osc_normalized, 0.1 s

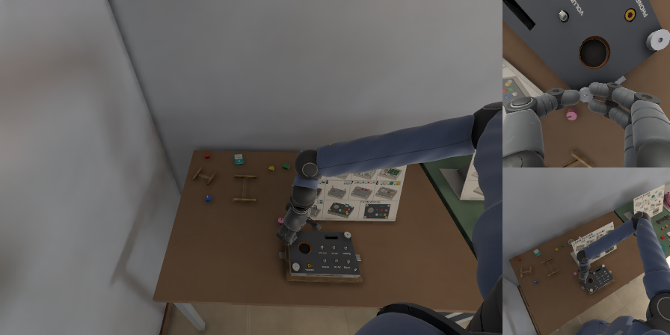R 529 -281 59, 0 0 -100, -52 86 0, 12, tips 0 -21 158, 15 13 160, -15 15 160. Base. Camera 134 -26 923, 66 -15 -74, -23 -97 0

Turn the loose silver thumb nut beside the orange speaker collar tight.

[0.001, 0.004, 0.001, 0.000, 0.000, -0.284, 1.00, 0.000, 0.000, 0.000, 0.000, 0.000, 0.000, 0.000, 0.000, 0.000, 0.000, 0.000, 0.000]
